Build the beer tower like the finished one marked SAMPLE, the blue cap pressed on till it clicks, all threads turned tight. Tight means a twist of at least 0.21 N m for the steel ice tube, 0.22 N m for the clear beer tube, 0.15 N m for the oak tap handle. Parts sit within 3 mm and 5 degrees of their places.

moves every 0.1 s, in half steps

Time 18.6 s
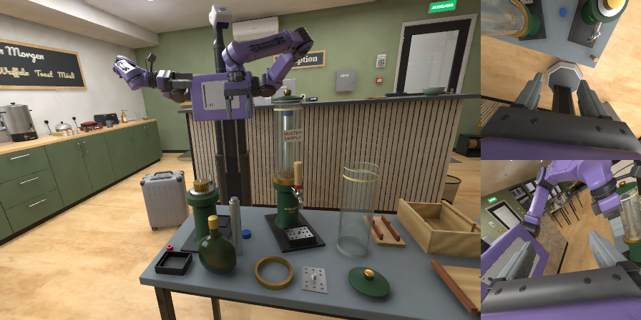C517 R454484488598508518514537408094e355458546 L501523460500600500400500508060e568453508

B500500583
B500500580
R500500500 B500500575
B500500569
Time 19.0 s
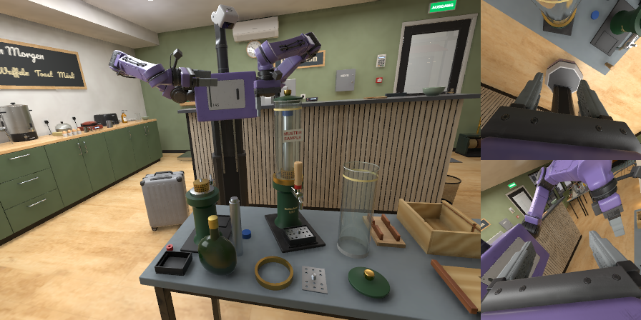C517 R476483486591508540535537414094e366458519 L529523468500600500401500485060e583453531

B500500560
R497500501 L498500499 B500500550
B500500540
R496500500 L496500499 B500500529
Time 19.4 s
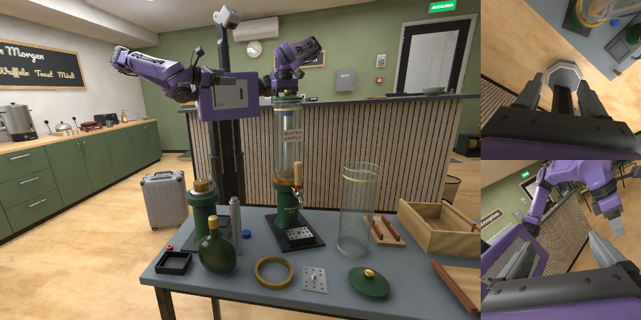C517 R491483487584508553547537420094e377458503 L545523478500600500405500470060e589453548

B500500516
R496500499 L496500499500502500500
hold
hold
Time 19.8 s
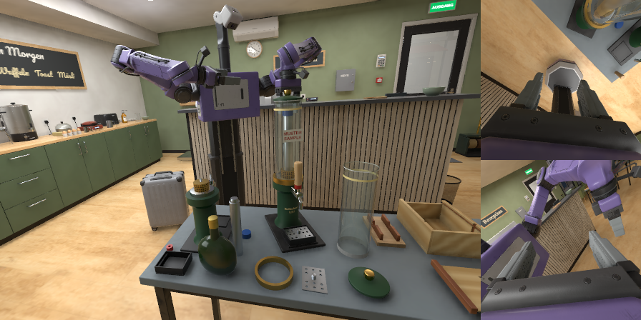C517 R493483487583508556550537421094e380458500 L548523479500600500405500468060e590453551

hold
hold
hold
R501500498
